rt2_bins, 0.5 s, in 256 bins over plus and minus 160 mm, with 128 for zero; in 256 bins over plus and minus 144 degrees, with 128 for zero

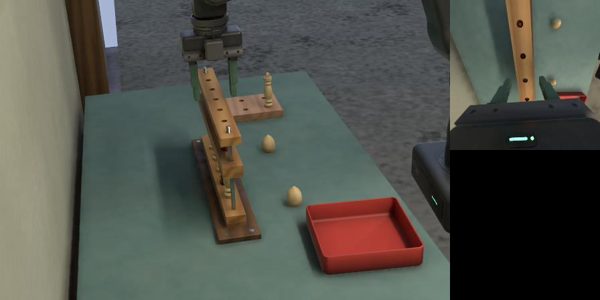R 603 13 209, 0 0 -100, -99 -10 0, 60. Base. Camera 620 1335 736, -2 -90 -44, -100 5 -6

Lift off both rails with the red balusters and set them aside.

0 128 128 77 128 128 128 130 128 128 128
